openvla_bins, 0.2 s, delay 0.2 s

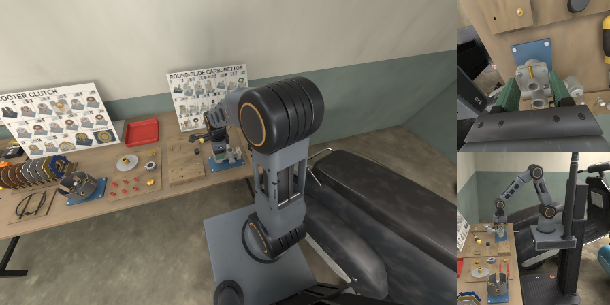R -47 -5 702, -1 60 80, -26 -78 57, 54. Base. Head -17 54. Camera 650, 0 -59 -80

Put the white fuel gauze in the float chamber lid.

113 100 143 136 135 100 136 128 128 128 128 128
